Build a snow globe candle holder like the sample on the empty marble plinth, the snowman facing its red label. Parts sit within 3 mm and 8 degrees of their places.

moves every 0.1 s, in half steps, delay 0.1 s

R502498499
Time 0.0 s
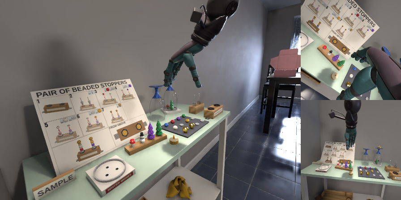C513 R524515368500600500423500564096t515488623i521606624m504606625r487607622l472604602e557390306

hold
Ri501500500r500489501l500498501
Ri502500500m501500500r500458494l502476507
Rm502500500r502436467l506446496
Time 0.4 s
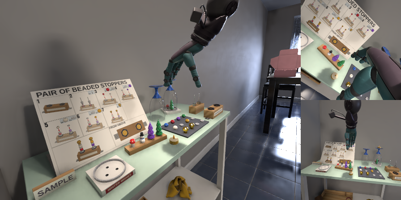C513 R524515368500600500423500563096t515488623i522605624m504606625r487600622l472603603e557390306

Rm502500500r503448447l507438468
Ri501500500r502475456l504461454
Rl502488462
hold
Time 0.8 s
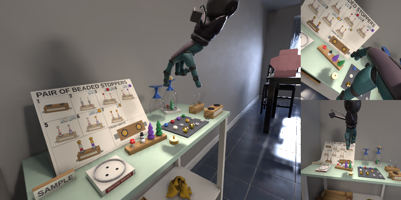C513 R524515368500600500423500563096t515488623i523605624m506606625r490540572l478538570e557390306

Rt500501500i500499500m500499500r500501495l501500494
R497512499496500502500t500512501i500485501m500488500
R492530502489502505500i500485501
R482556504479502508500t500515501i500487500m500488500
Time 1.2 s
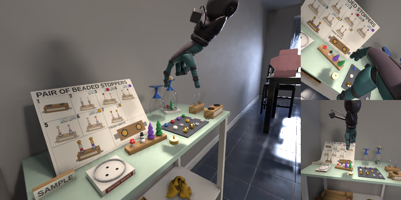C513 R524516368500600499423501563089t515494624i524597626m506600625r490540567l479539560e556390306

R476576510472504511500t500513500i500489500m500488500
R470592511467504514500t500514500i500488500m500488500
R470596511465504515500t500513500i500488500m500488500
R472586507469504515500t500512500i500488500m500488500
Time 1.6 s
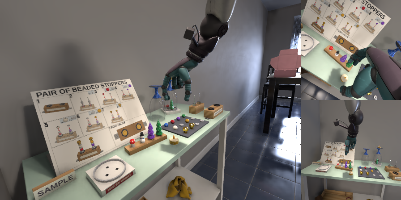C513 R519528369493598483424506564057t515511624i524581625m506585625r490540567l479539560e553398318

R478568504475502512500t500510500i500495500m500488500
R486544503484502508500t500502500i500495500m500495500
Rt500502500i500498500m500496500
Rr500500499
